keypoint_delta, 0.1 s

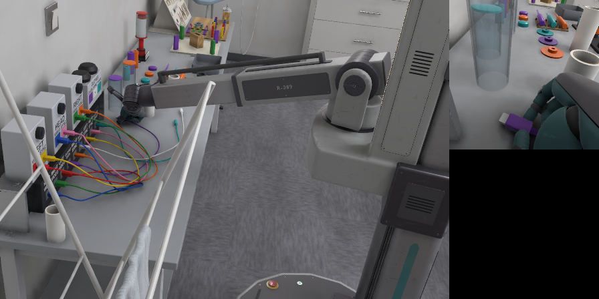R -293 877 1748, -46 87 19, 38 0 92, 0, tips 18 35 104, 19 59 103, 7 32 75, -8 28 68, -17 30 59. Base. Camera 874, 5 48 88, 99 -10 0

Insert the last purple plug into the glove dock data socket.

R500490501t502518488i504483488m500499496r500500496l500500500
